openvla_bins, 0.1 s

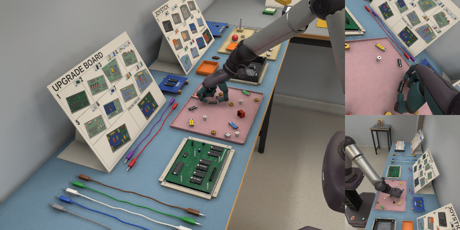R 152 -47 1253, 3 82 57, -100 -1 6, 25, tips 16 20 106, 16 75 108, 6 44 74, -10 40 66, -21 39 60. Base. Camera 693, -3 -82 -57

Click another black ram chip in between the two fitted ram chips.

128 129 129 128 128 128 67 128 128 128 128 128 128 128 128 128 128 128 128 128 128 128 128 128 128
